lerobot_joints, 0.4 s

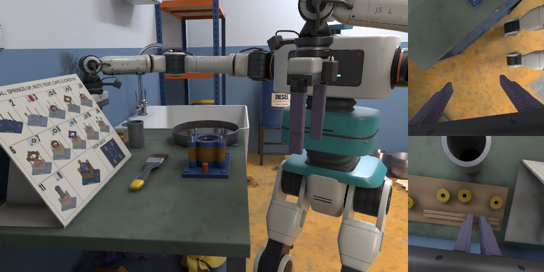R joints 96 71 -95 50 -89 92 -141, 442 -653 29, 0 0 -100, 87 50 0, 15. L joints 106 22 -86 92 106 -99 -18, 443 66 144, 0 0 -100, -100 1 0, 106. Torso joints 302. Base. Camera 1063 267 331, -77 -58 -27, -59 80 -2
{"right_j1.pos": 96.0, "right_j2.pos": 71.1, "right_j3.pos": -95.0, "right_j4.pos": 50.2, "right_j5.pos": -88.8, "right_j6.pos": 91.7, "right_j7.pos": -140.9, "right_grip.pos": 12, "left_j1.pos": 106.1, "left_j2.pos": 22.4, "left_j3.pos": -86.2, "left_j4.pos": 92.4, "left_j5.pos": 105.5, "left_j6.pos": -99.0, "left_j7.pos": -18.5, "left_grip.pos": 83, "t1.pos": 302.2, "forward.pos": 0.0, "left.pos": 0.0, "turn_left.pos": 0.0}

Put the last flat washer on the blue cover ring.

{"right_j1.pos": 98.8, "right_j2.pos": 73.3, "right_j3.pos": -94.0, "right_j4.pos": 52.8, "right_j5.pos": -90.5, "right_j6.pos": 95.1, "right_j7.pos": -140.5, "right_grip.pos": 0, "left_j1.pos": 106.1, "left_j2.pos": 22.5, "left_j3.pos": -86.2, "left_j4.pos": 92.6, "left_j5.pos": 105.5, "left_j6.pos": -99.0, "left_j7.pos": -18.5, "left_grip.pos": 83, "t1.pos": 302.2, "forward.pos": -0.1, "left.pos": 0.0, "turn_left.pos": 0.0}
